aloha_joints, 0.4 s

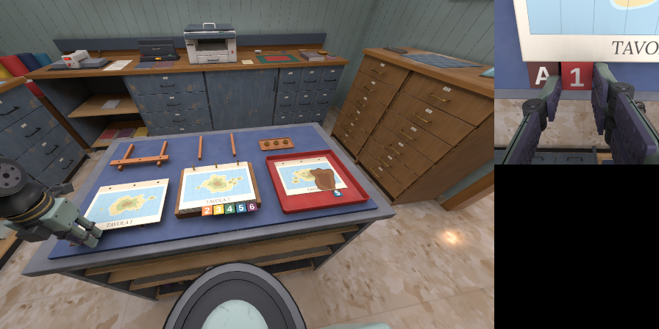R joints -113 100 81 109 78 96 2, 476 390 897, -1 0 -100, 1 -100 0, 29. Torso joints 618. Base. Camera 236 -13 1350, 70 -11 -71, -16 -99 0
[-1.965, 1.737, 1.411, 1.900, 1.361, 1.672, 0.031, 0.24, 0.618, 0.000, 0.000, 0.000]

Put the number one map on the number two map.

[-1.959, 1.801, 1.330, 1.868, 1.274, 1.733, 0.028, 0.17, 0.618, 0.000, 0.000, 0.000]
